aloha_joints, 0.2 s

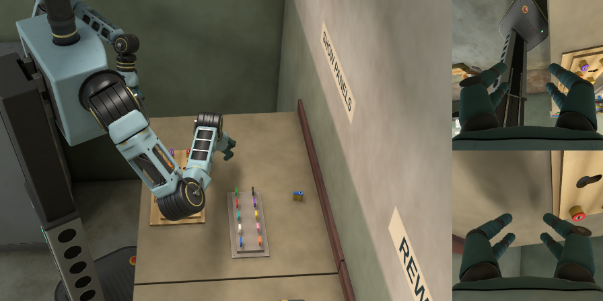R joints 14 40 -45 114 -143 68 95, 422 -108 76, 29 32 -90, -71 71 2, 47, tips 19 -31 131, 19 32 131, -19 30 131, -19 -30 131. L joints 61 78 -97 136 -94 65 9, 230 188 134, -30 -31 -90, 72 -70 0, 64, tips 18 40 131, 19 -40 131, -19 -40 131, -19 40 131. Torso joints 851. Base. Camera -209 -1192 1255, 38 62 -68, 85 -53 -1
[1.073, 1.356, -1.687, 2.366, -1.638, 1.129, 0.159, 0.58, 0.018, 0.040, 0.131, 0.019, -0.040, 0.131, -0.019, -0.040, 0.131, -0.019, 0.040, 0.131, 0.249, 0.704, -0.787, 1.998, -2.497, 1.183, 1.657, 0.42, 0.019, -0.031, 0.131, 0.019, 0.032, 0.131, -0.019, 0.030, 0.131, -0.019, -0.030, 0.131, 0.851, 0.000, 0.000, 0.000]

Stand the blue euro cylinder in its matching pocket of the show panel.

[1.073, 1.355, -1.687, 2.366, -1.638, 1.129, 0.160, 0.58, 0.018, 0.040, 0.131, 0.019, -0.040, 0.131, -0.019, -0.040, 0.132, -0.019, 0.041, 0.131, 0.209, 0.730, -0.679, 1.961, -2.568, 1.192, 1.861, 0.42, 0.019, -0.031, 0.131, 0.019, 0.032, 0.130, -0.019, 0.031, 0.131, -0.019, -0.031, 0.131, 0.851, 0.000, 0.000, 0.000]
